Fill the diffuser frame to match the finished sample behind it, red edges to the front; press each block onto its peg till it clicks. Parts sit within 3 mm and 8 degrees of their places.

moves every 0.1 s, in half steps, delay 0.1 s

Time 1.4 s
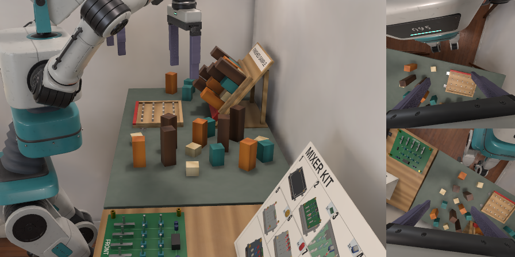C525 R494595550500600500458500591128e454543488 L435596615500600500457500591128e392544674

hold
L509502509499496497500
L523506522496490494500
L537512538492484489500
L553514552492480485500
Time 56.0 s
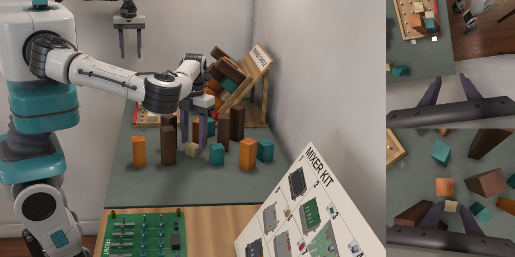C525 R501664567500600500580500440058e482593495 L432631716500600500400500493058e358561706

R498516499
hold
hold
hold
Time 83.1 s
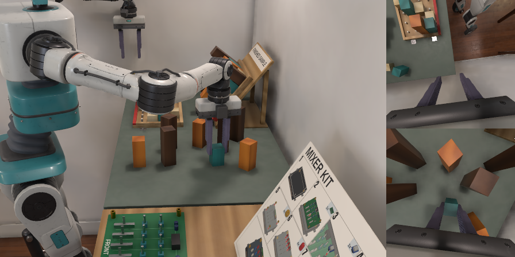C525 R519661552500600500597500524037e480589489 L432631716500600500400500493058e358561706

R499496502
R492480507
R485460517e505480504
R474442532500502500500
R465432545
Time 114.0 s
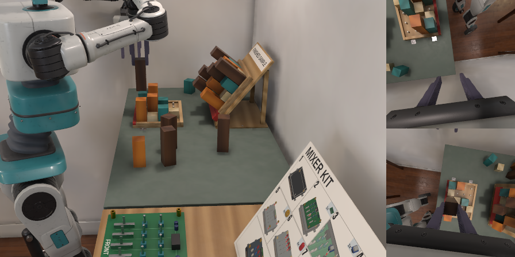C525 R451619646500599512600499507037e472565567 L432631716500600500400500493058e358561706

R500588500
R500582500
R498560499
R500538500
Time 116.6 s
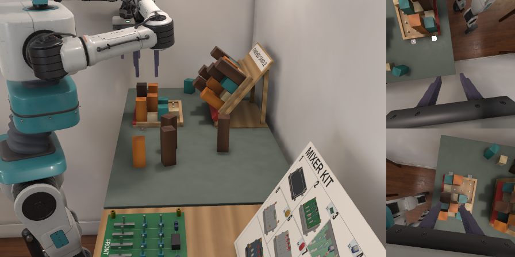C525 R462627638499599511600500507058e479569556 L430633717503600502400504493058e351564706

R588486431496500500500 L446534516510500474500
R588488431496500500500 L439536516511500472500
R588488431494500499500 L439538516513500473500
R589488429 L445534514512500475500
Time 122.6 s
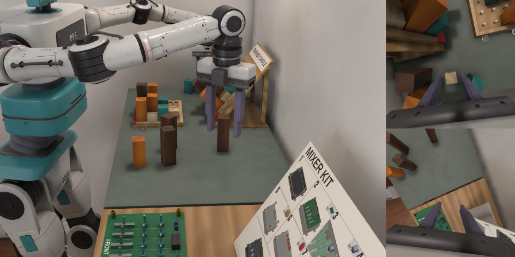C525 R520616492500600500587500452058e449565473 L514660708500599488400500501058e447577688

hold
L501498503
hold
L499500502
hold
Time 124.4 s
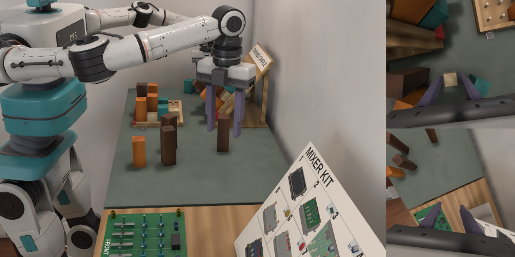C525 R520616492500600500587500452058e449565473 L514666709500599488400500499058e447580688

L500500500500500500460
L500500500500500500490
L498496499500498500490
L491484491500490500490
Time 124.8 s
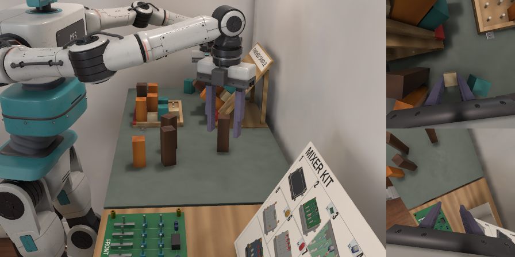C525 R520616492500600500587500452058e449565473 L514666709500599488400500500037e447580688

L480472482500478500500
L468466469500466500500
L461466461498458499500
L457468455498454499500
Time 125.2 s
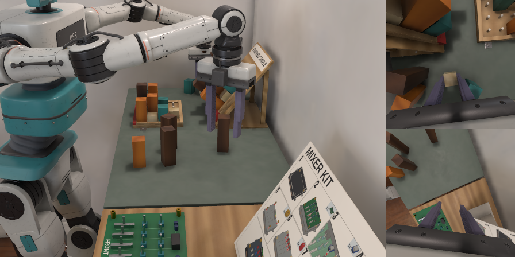C525 R520616492500600500587500452058e449565473 L509660704503599489402500480037e434574697

L453470454497452501500
L453470455497450501500
L453470455499448502500
L453472455499448502500
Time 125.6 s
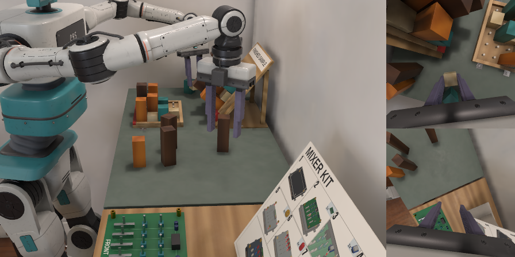C525 R520616492500600500587500452058e449565473 L499654694508599490416501446037e418576703

L453472455497450501500
L452472457497450501500
L453472458499448502500
L454472456499448502500
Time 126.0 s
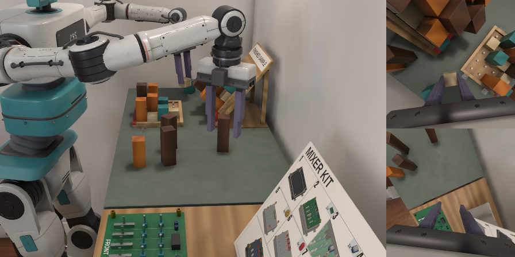C525 R520616492500600500587500452058e449565473 L490648685511599493439501421037e409580705

L453472455499450502500
L452472457497450501500
L452474457497450501500
L456478462499454502500
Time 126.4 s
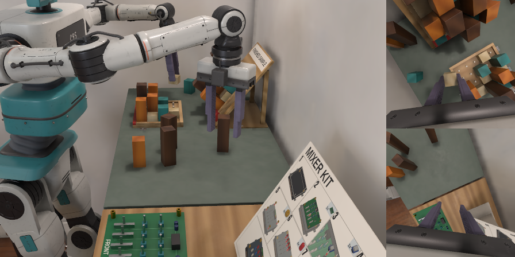C525 R520616492500600500587500452058e449565473 L478641675513599498478500402037e401583706

L463482467499462502500
L473488474497470501500
L480494482497480501500
L489498490499490502500
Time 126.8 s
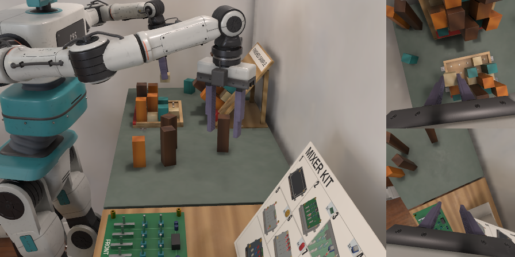C525 R520616492500600500587500452058e449565473 L472638668513599500502500400037e399584706

hold
hold
L502500501500500500500
hold
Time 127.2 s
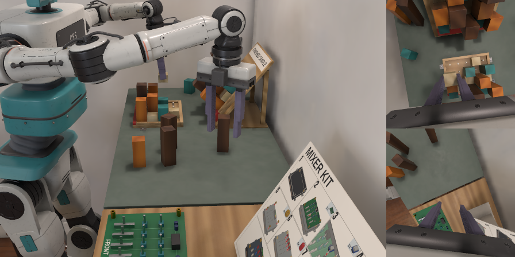C525 R520616492500600500587500452058e449565473 L470638667512599501507500400037e399584706

L498508499
L496522500
L497550501e489508499
L500576500e491506500
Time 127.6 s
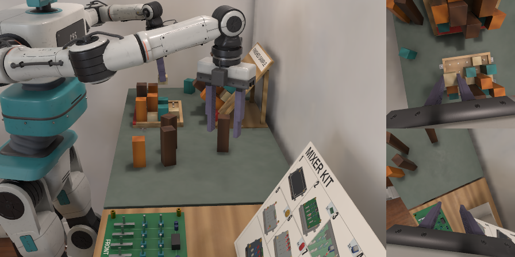C525 R520616492500600500587500452058e449565473 L470641667512599501507500400037e399584706

L503586499e496502500
L500584500
L500560500
L498538499
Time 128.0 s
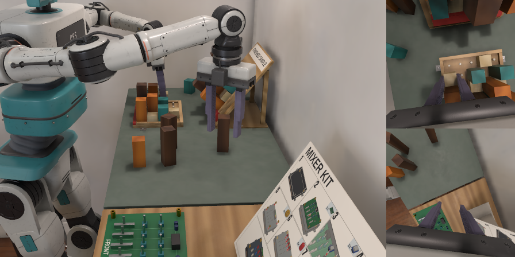C525 R520616492500600500587500452058e449565473 L470660667512599501507500400037e398584706

L500530500
L500532500
L500522500
hold
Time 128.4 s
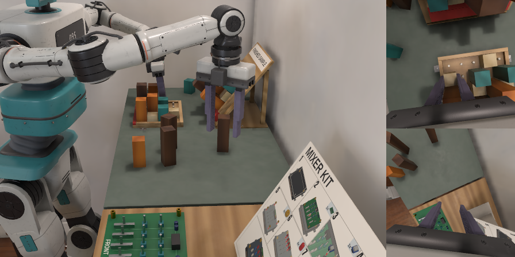C525 R519615492500600500587500452058e449565473 L470664667512599501507500400037e399583706

L500510500
L500500500
L500498500
L501496498
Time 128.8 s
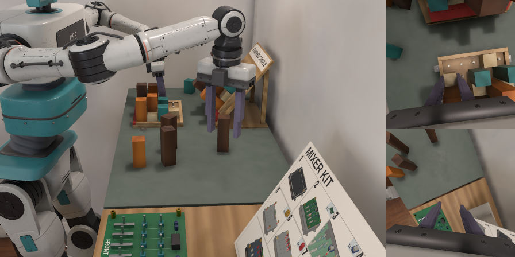C525 R520616492500600500587500452058e449565473 L470664667512599501507500400037e399584706

hold
hold
L501496498500500500521
hold
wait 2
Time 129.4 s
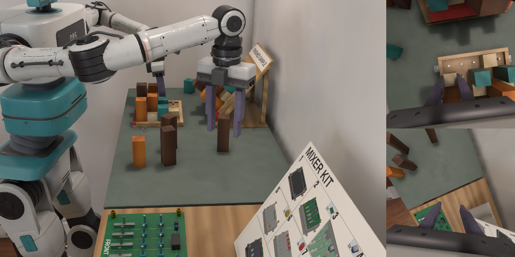C525 R520616493500600500587500452058e449565473 L470663667512599501507500400047e399583706

hold
L499502502
L499498502
L499480502
L500456500
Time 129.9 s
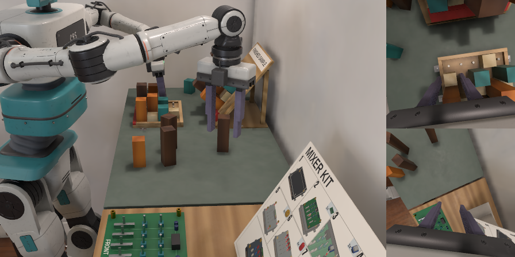C525 R520616492500600500587500452058e449565473 L470663667512599501507500400058e399583706

L501432503
L505420509500504500500
L517432530501512503500
L531454557500518504500
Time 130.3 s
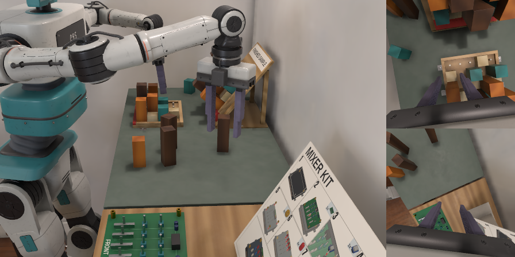C525 R520616492500600500587500452058e449565473 L470649668512599501506500400058e397584706

L543484573499524506500
L547508582501528507500
L548520585503528508500
L547522587504528506500
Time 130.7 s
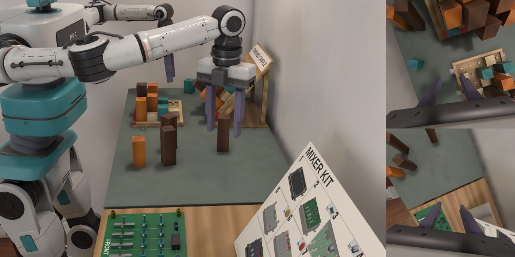C525 R520616492500600500587500452058e449565473 L480645685507600498486499401058e404581706

L549522588504528506500
L547522587505528504500
L545522579503526504500
L536520568503522504500
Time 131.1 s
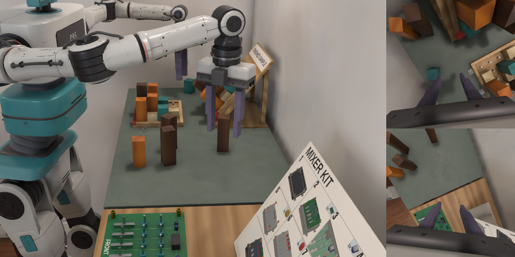C525 R520616492500600500587500452058e449565473 L490649704502600498466499406058e415578704

L529514551505518503500
L520510536504512500500
L509506518503506499500
hold
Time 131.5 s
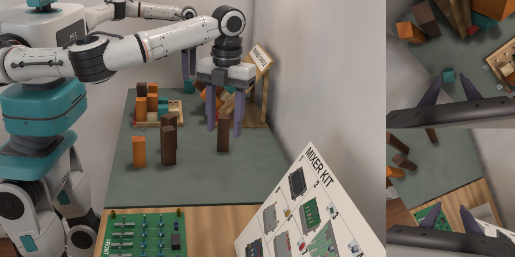C525 R520616492500600500587500452058e449565473 L495652714500600499455499411058e421577702

L502502501
hold
L500500500
L500502500e501494498
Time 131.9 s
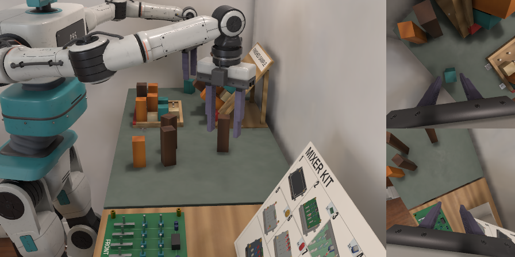C525 R520616492500600500587500452058e449565473 L496652714500600500455500411058e421577702

L499518502e506496496
L500534500e508500497
L499540502
L500534500500498500500
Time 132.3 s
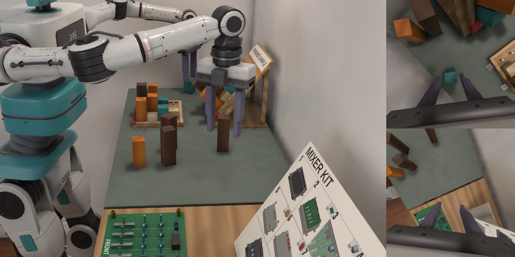C525 R520616492500600500587500452058e449565473 L496657714500600500455500411058e422576702

L498520499
L500506500
hold
hold
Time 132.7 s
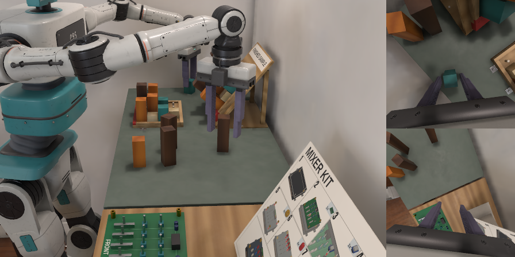C525 R520616492500600500587500452058e449565473 L495661714500600500455500410058e423577702

L500500500500500500460
L500500500500500500460
L500500500500500500460
L500500500500500500460
L500500500500500500490
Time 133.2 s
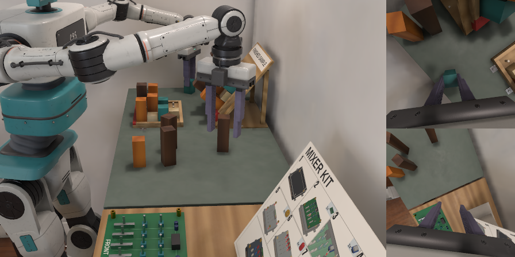C525 R520616492500600500587500452058e449565473 L495661714500600500456500410037e423577702

L500500500500500500490
L498490495500500500490
L494472484500496500500
L489460462500490500500
L483460437500482500500
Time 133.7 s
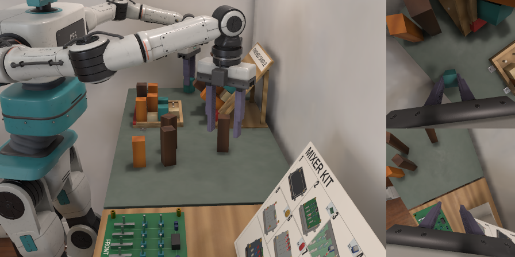C525 R520616493500600500587500452058e449565473 L495658713500600500457500410037e421577702

L479464417500478500500
L476468407499474502500
L473470403497474501500
L474472401497474501500
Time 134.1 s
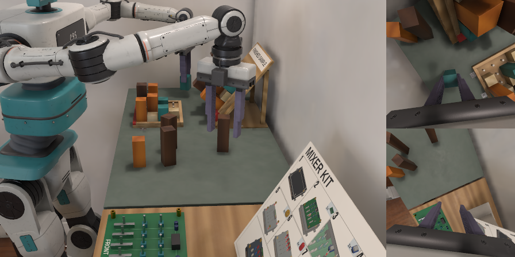C525 R520616492500600500587500452058e449565473 L490649693501600501474501403037e415577704

L471472402497472501500
L474472401497472501500
L476474407497474501500
L476478416498478504500
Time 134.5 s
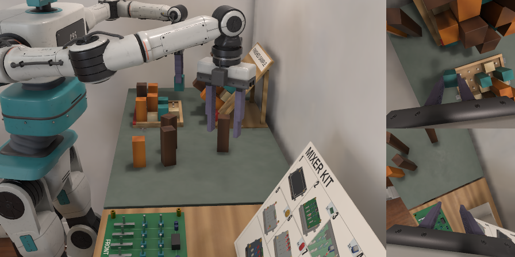C525 R520616492500600500587500452058e449565473 L485644675501600501492501400037e415577704

L482482432499482502500
L486488451499486502500
L492492470497492501500
L497498488
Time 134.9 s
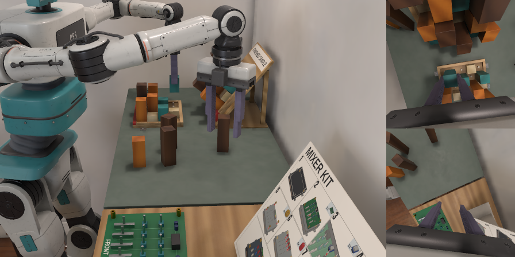C525 R520616492500600500587500452058e449565473 L481640660500600501506501400037e420575703

hold
L500500500
hold
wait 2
L501500498
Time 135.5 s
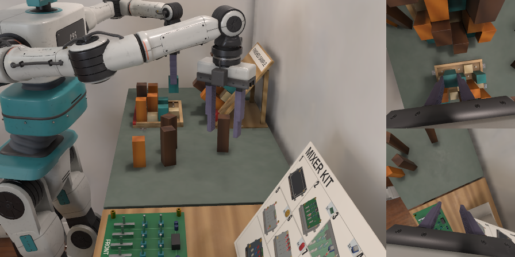C525 R520616492500600500587500452058e449565473 L481639658500600500507500400037e420575703

hold
hold
hold
L499508502
L497520501
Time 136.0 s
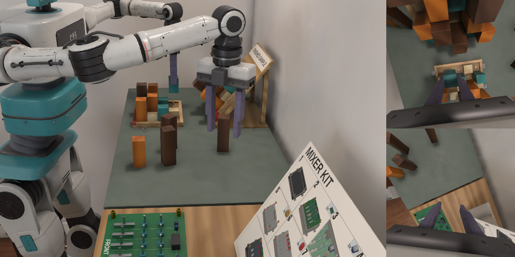C525 R520616492500600500587500452058e449565473 L481639658500600500507500400037e421575703

L497536501
L500548500
L500554500
L500552500
